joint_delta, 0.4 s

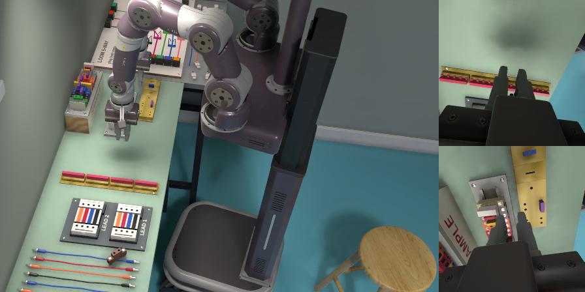R joints -12 56 6 105 0 13 90, 440 -106 103, 1 0 -100, -98 -22 -1, 19. L joints -4 25 47 98 1 10 -75, 372 169 122, 0 0 -100, -98 -21 0, 15. Torso joints 804. Base. Camera -127 1296 1378, 12 -69 -72, -95 -28 11

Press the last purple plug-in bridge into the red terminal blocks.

R467491560574500379534500 L500501500499500500500500 B500500500
